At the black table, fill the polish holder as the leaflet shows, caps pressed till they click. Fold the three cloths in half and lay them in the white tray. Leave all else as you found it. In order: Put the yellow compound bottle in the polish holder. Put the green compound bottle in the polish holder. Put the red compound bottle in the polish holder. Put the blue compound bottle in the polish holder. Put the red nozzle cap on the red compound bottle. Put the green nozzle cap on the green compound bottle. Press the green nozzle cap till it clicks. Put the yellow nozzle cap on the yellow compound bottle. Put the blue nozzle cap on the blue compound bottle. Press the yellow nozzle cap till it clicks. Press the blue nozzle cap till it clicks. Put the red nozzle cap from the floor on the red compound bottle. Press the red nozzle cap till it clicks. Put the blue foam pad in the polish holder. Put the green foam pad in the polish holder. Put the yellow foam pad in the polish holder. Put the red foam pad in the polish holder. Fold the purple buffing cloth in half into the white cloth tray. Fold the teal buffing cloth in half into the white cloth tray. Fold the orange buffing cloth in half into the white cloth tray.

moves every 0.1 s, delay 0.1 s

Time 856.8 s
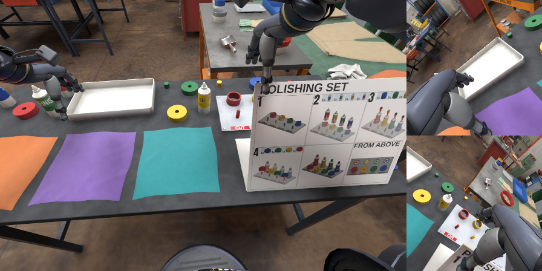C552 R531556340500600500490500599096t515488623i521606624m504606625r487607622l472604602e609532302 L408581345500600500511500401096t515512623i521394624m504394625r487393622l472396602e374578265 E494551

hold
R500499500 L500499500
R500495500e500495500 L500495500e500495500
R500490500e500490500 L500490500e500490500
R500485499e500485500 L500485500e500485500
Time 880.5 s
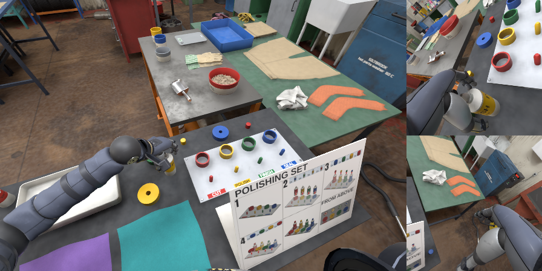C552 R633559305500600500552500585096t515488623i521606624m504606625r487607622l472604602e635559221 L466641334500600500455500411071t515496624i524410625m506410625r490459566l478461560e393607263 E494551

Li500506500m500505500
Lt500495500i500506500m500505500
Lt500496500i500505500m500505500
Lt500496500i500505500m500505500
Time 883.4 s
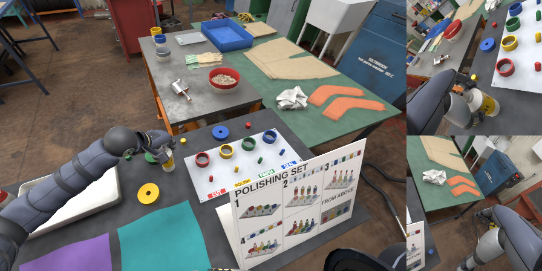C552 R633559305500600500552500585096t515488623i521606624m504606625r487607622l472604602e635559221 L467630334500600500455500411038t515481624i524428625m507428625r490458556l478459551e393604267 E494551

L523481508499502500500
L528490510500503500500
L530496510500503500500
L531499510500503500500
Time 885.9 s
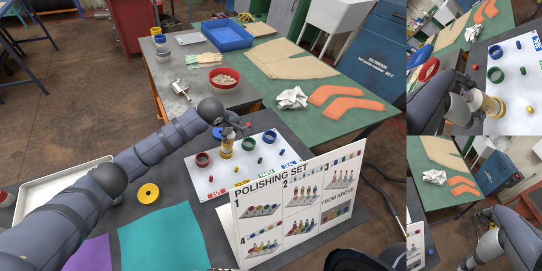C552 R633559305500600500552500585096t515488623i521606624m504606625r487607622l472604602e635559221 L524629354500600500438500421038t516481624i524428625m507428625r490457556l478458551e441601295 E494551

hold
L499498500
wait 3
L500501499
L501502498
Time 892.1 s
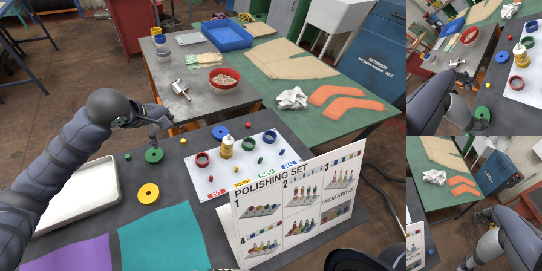C552 R633560305500600500552500585096t515488623i521606624m504606625r487607622l472604602e635559221 L466604334501600501469501405069t515495625i524411625m507412626r490460566l478461559e400599280 E494551

L453498484499492501500
L453498485500492500500
L452497485500492500500
L452497484499491501500
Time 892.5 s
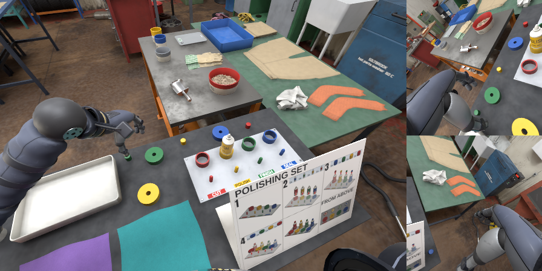C552 R633560305500600500552500585096t515488623i521606624m504606625r487607622l472604602e635559221 L446603327501600500481500402069t515495625i524411625m507412626r490460566l478461559e385596266 E494551

L453498484499491501500
L453498484500492500500
L454499484500492500500
L457500483500492500500
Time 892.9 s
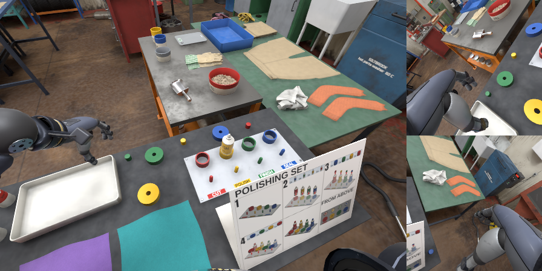C552 R633560305500600500552500585096t515488623i521606624m504606625r487607622l472604602e635559221 L425602320500600500493500400069t515495625i524411625m507412626r490460566l478461559e372588246 E494551

L462500484500492500500e483463455
L468500485500494501500e494485463
L471501486500494501500e507517471
L469502485499493500500e513531472
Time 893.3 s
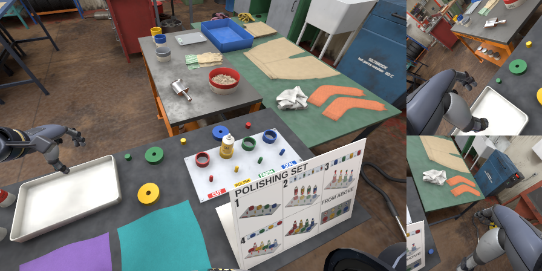C552 R633559305500600500552500585096t515488623i521606624m504606625r487607622l472604602e635559222 L409602313500600500503500400069t515495625i524411625m507412626r490460566l478461559e365575227 E494551

L462502481499492500500
L456503477500491500500
L454504475500490501500
L455503475499490501500
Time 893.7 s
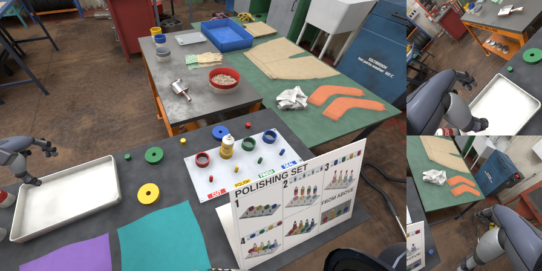C552 R633559305500600500552500585096t515488623i521606624m504606625r487607622l472604602e635559221 L393603305501600501516500401069t515495625i524411625m507412626r490460566l478461559e372589214 E494551

L455503477499490501500
L455503478499490500500
L455504477499490500500
L455503476500491501500
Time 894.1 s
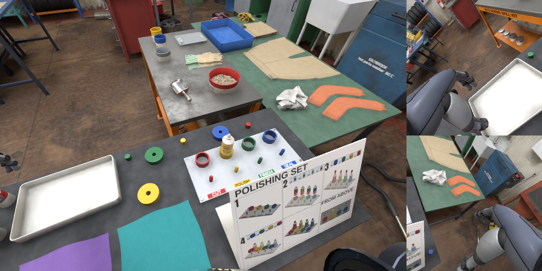C552 R633560305500600500552500585096t515488623i521606624m504606625r487607622l472604602e635559221 L373604294501600500530500405069t515495625i524411625m507412626r490460566l478461559e380596204 E494551

L456503476500491501500
L456503477500490500500
L456503477500490500500
L456504477499491501500
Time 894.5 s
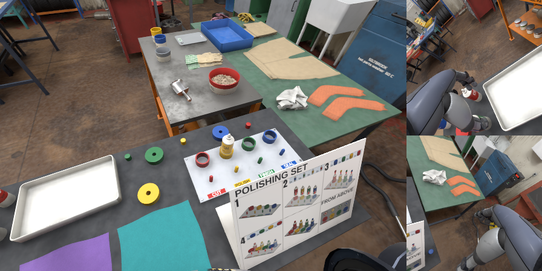C552 R633560305500600500552500585096t515488623i521606624m504606625r487607622l472604602e635559221 L354605284501600500543500410069t515495625i524411625m507412626r490460566l478461559e385600199 E494551

L456507477499491501500
L462514480500492500500e503500494
L475524487500494500500
L486530493500497501500
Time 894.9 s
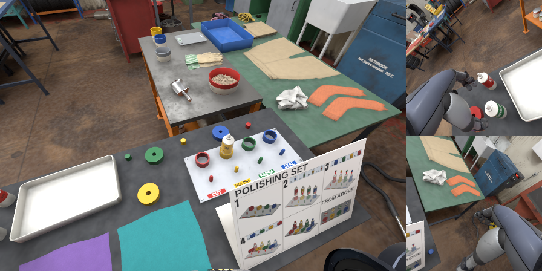C552 R633559305500600500552500585096t515488623i521606624m504606625r487607622l472604602e635559221 L337610275501600500554500416069t515495625i524411625m507412626r490460566l478461559e386600197 E494551

L495527498
L500519500
hold
L500502500
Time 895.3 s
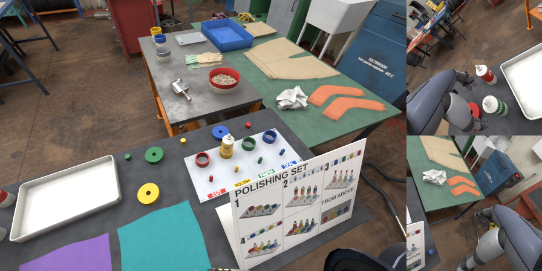C552 R633559305500600500552500585096t515488623i521606624m504606625r487607622l472604602e635559221 L335620274500600500555500417069t515495625i524411625m507412626r490460566l478461559e390603195 E494551

hold
hold
L500503501
L500507502
L499512502
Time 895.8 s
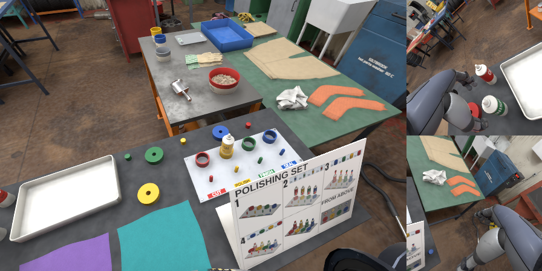C552 R633559305500600500552500585096t515488623i521606624m504606625r487607622l472604602e635559221 L335621274500600500555500417069t515495625i524411625m507412626r490460566l478461559e391603195 E494551

L498516502
L499519501
L499521501
L500522501
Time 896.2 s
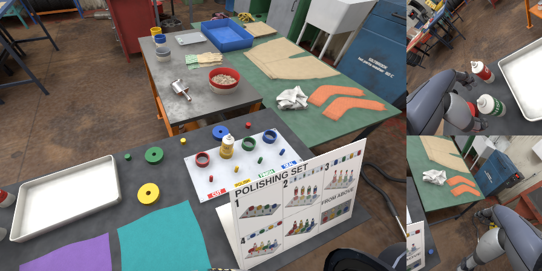C552 R633559305500600500552500585096t515488623i521606624m504606625r487607622l472604602e635559221 L334628275500600500555500417069t515495625i524411625m507412626r490460566l478461559e393605195 E494551

L500522500
L500519500
L500517500
L500514500
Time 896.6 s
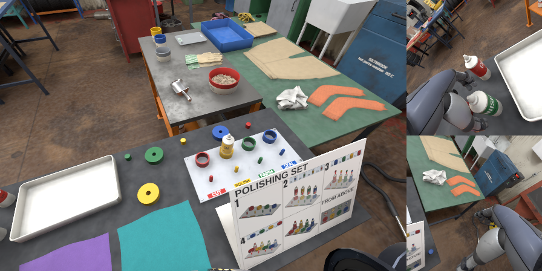C552 R633559305500600500552500585096t515488623i521606624m504606625r487607622l472604602e635559221 L334637275500600500555500417069t515495625i524411625m507412626r490460566l478461559e395608195 E494551

L500510500
L500505500
hold
hold
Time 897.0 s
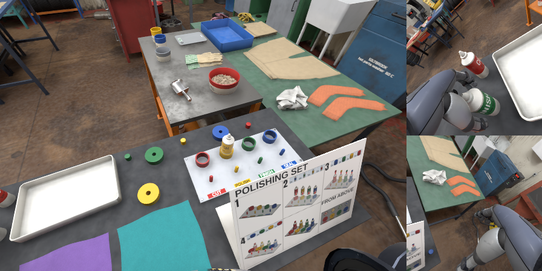C552 R633559305500600500552500585096t515488623i521606624m504606625r487607622l472604602e635559221 L334641275500600500555500417069t515495625i524411625m507412626r490460566l478461559e397609195 E494551

Lt500496500i500504500m500504500
Li500505500m500505500
Lt500496500i500505500m500505500
Lt500496500i500505500m500505500
Lt500496500i500505500m500505500
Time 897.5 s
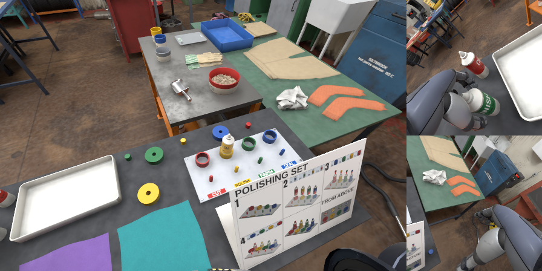C552 R633559305500600500552500585096t515488623i521606624m504606625r487607622l472604602e635559221 L334641275500600500555500417060t515491625i524416625m507417626r490460566l478461559e397609195 E494551

Lt500496500i500505500m500505500
Lt500496500i500505500m500506500
Lt500496500i500505500m500506500
Lt500496500i500505500m500506500
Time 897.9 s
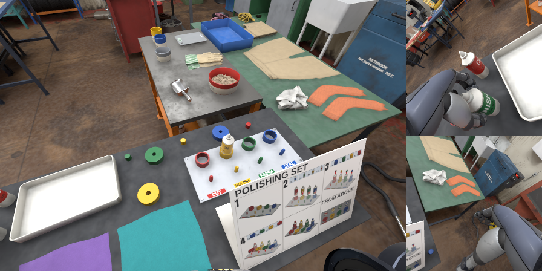C552 R633559305500600500552500585096t515488623i521606624m504606625r487607622l472604602e635559221 L334641275500600500555500417048t515486625i524423625m507424626r490460566l478461559e397609195 E494551

Lt500496500i500505500m500506500
Lt500496500i500505500m500501500
Lt500499500i500501500m500501500
Lt501491499i499503499m500505498r500500499l501499499
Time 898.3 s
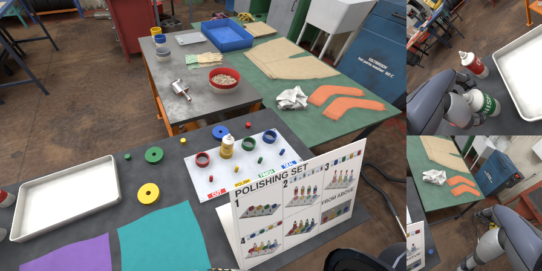C552 R633559305500600500552500585096t515488623i521606624m504606625r487607622l472604602e635559221 L334641275500600500555500417042t515484625i524427626m507427626r490460566l478461559e397609195 E494551

Lt501482497i499507498m499509497r500500497l501499498
Lt502477495i499511498m499511496l501500497
Lr500500497l501500497
Lt501478495i499512497m500512496r500500497
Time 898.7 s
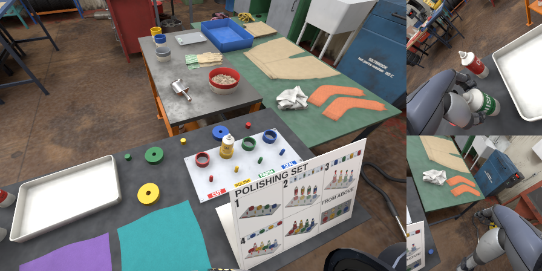C552 R633559305500600500552500585096t515488623i521606624m504606625r487607622l472604602e635559221 L334641275500600500555500417038t515482624i524428625m506429625r490460564l479461557e397609195 E494551

Li498512497r500500497l500500498
Lr500500497l500500498
hold
Lr500499497l500499498
hold
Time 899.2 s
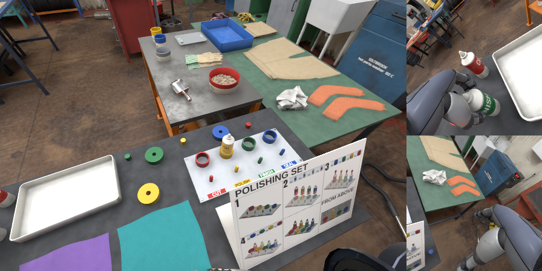C552 R633559305500600500552500585096t515488623i521606624m504606625r487607622l472604602e635559221 L334641275500600500555500417038t515482624i524428625m506429625r490460560l479461554e397609195 E494551

hold
L500491500i499511498r499499498l500499499
L500481500
L500469500
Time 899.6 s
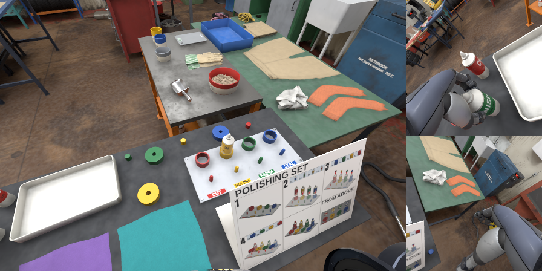C552 R633559305500600500552500585096t515488623i521606624m504606625r487607622l472604602e635559221 L334638275500600500555500417038t515482624i524428625m506429625r490459557l478459552e397609195 E494551

L502461500r500498499l500499499
L509457503500502499500
L518459508500503499500
L531470514500505500500
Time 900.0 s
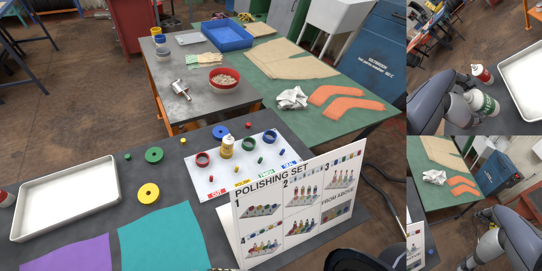C552 R633559305500600500552500585096t515488623i521606624m504606625r487607622l472604602e635559222 L337622276500600500554500416038t515482624i524428625m506429625r490457556l478458551e392605195 E494551

L541483519500508500500
L546492521500509500500
L547496521500508500500
L547497520500508499500
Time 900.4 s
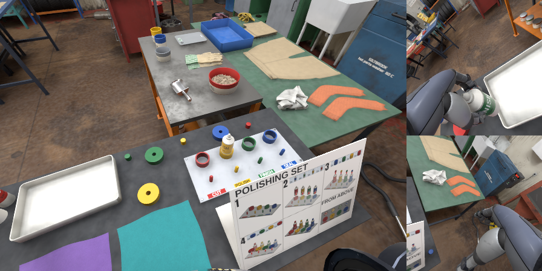C552 R633559305500600500552500585096t515488623i521606624m504606625r487607622l472604602e635559221 L354615284499600500544500410038t515482624i524428625m506429625r490457556l478458551e390604196 E494551

L546497520500509499500
L546497521500509500500
L547497521500509500500e491496511
L547497521500508499500e488495514
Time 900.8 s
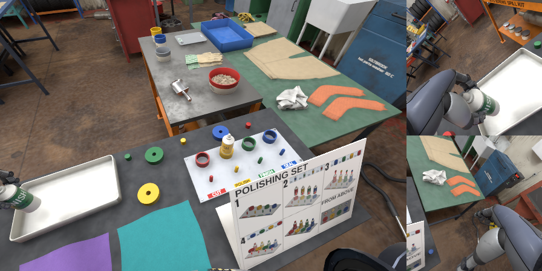C552 R633559305500600500552500585096t515488623i521606624m504606625r487607622l472604602e635559221 L374615293499600500533500405038t515482624i524428625m506429625r490457556l478458551e389604200 E494551

L546496521501508499500
L546497521501509499500
L546497521500509500500
L547497521500508500500
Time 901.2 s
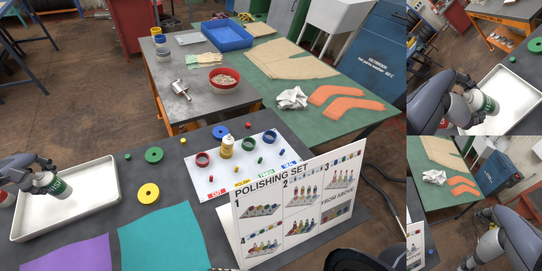C552 R633559305500600500552500585096t515488623i521606624m504606625r487607622l472604602e635559221 L395614302500600500520500402038t515482624i524428625m506429625r490457556l478458551e383602208 E494551

L546496521500508499500
L546496520500509499500
L547496520501509499500e501505546
L547496521501509499500e509512549
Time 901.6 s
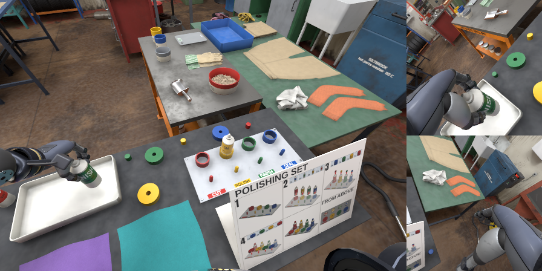C552 R633559305500600500552500585096t515488623i521606624m504606625r487607622l472604602e635559221 L415612311500600499507499400038t515482624i524428625m506429625r490457556l478458551e377599224 E494551

L547495521500509499500e516514551
L547493519500510500500e520513551
L548491518500512500500
L548490517500512499500
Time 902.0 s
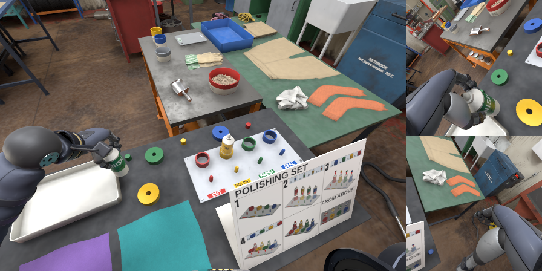C552 R633559305500600500552500585096t515488623i521606624m504606625r487607622l472604602e635559221 L435610320500600500493500400038t515482624i524428625m506429625r490457556l478458551e383604246 E494551

L547488517501512499500
L547488516501513500500
L547488516500513500500
L547488516500513499500
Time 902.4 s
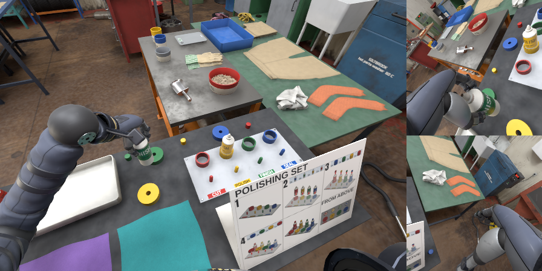C552 R633559305500600500552500585096t515488623i521606624m504606625r487607622l472604602e635559221 L456606327500600500474500403038t515482624i524428625m506429625r490457556l478458551e395607266 E494551

L547487516500513499500
L547487516500513499500i498512497m500511497
L546488516501513500500
L546488516501512500500
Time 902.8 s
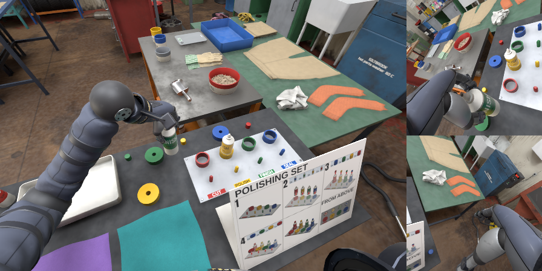C552 R633559305500600500552500585096t515488623i521606624m504606625r487607622l472604602e635559221 L476600335500600499456499410038t515482624i524428625m506429625r490457556l478458551e409604283 E494551

L547488517500512499500
L547490517500511499500e525478526
L547492517501509499500e515467528
L546494518501506499500e514463527
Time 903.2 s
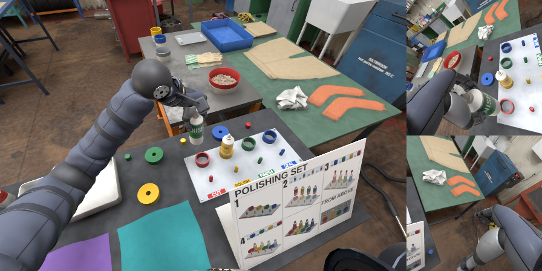C552 R633560305500600500552500585096t515488623i521606624m504606625r487607622l472604602e635559221 L496596342500600500441499419038t515482624i524428625m506429625r490457556l478458551e422597295 E494551

L546496519500503499500e525472521
L547497519e536482515
L547499518
L547499519e538481511
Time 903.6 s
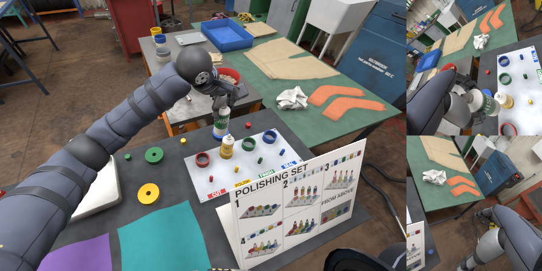C552 R633560305500600500552500585096t515488623i521606624m504606625r487607622l472604602e635559221 L517595350500600499437499422038t515482624i524428625m506429626r490457556l478458551e434585304 E494551

L547499519e533470512
L546500520e531461512
L545504519e532461508
L539516517e531471503
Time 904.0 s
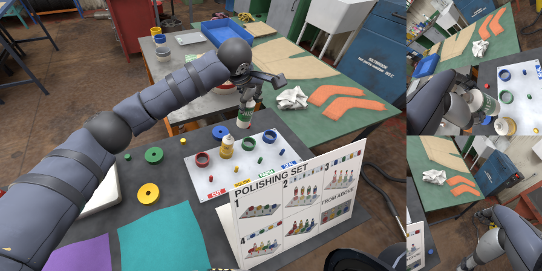C552 R633559305500600500552500585096t515488623i521606624m504606625r487607622l472604602e635559221 L537595359499600499438499422038t515482624i524428625m506429626r490457556l478458551e449572309 E494551

L531530513e524482499
L517541508e513492499
L505547504e505504499
L499547501e500516497
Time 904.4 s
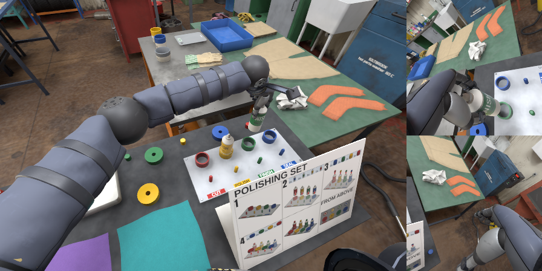C552 R633560305500600500552500585096t515488623i521606624m504606625r487607622l472604602e635559221 L548609364499600500438500422038t515482624i524428625m506429626r490457556l478458551e460563310 E494551

L498542499e501520496
L499532499
L500522500
L500512499
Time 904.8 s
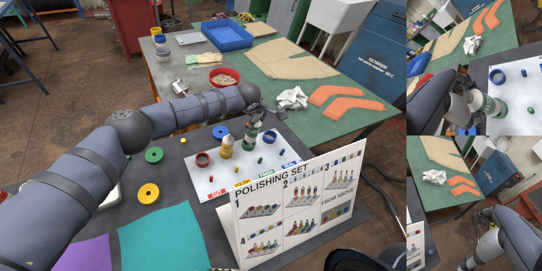C552 R633560305500600500552500585096t515488623i521606624m504606625r487607622l472604602e635559221 L549626363500600500438500422038t515482624i524428625m506429626r490457556l478458551e461570308 E494551

hold
hold
hold
L500499500
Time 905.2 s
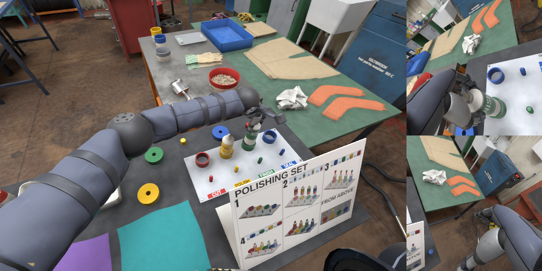C552 R633560305500600500552500585096t515488623i521606624m504606625r487607622l472604602e635559221 L549628363501600500438500422038t515482624i524428625m506429626r490457556l478458551e461572308 E494551

L501501500
L501503500501500500500
L500505500
L500505500
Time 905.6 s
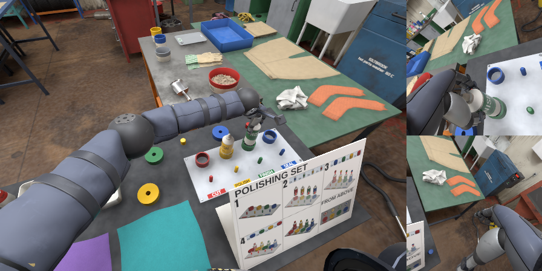C552 R633560305500600500552500585096t515488623i521606624m504606625r487607622l472604602e635559221 L549629364500600501438501422038t515482624i524428625m506429626r490457556l478458551e462573308 E494551

L500505500
L500505499
L500505499
L500505500
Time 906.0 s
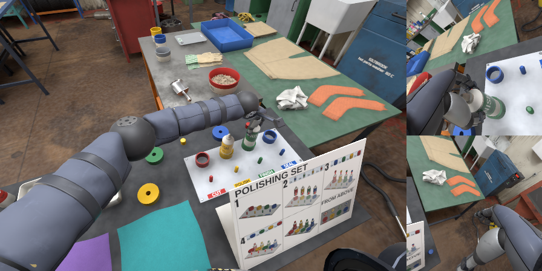C552 R633560305500600500552500585096t515488623i521606624m504606625r487607622l472604602e635559221 L549632364500600501438501422038t515482624i524428625m506429626r490457556l478458551e462574307 E494551

L499505500
L499505500
L500505500
L500504500
